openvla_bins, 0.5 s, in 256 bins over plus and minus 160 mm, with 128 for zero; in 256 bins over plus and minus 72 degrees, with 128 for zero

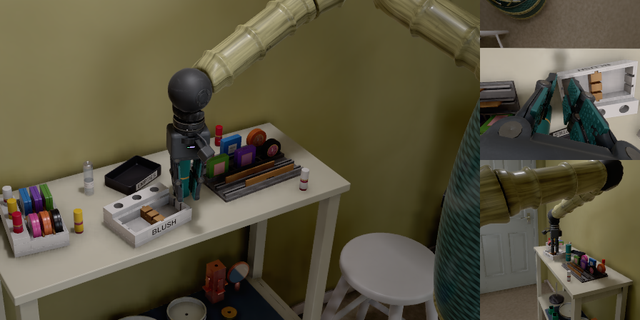R -114 59 1560, -7 85 53, -95 9 -28, 22. Base. Camera 953, 6 -85 -52

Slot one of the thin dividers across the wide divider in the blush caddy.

181 104 173 124 189 165 50 128 128 128
